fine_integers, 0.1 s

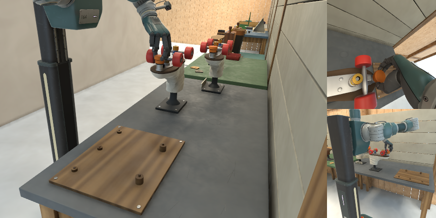R 481 -76 1020, 1 1 -100, 82 -57 1, 33, tips 11 22 124, 24 69 125, 6 71 125, -10 42 57, -22 41 52. Base. Camera 814 -921 1199, -32 86 -40, 93 36 5
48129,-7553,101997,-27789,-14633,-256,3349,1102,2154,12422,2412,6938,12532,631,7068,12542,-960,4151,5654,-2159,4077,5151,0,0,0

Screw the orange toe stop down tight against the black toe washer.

47958,-7551,101837,-30580,-7071,-60,1798,2002,3954,12022,2262,6139,12345,631,6168,12242,-1066,4215,5601,-2125,4081,5123,-1,4,1
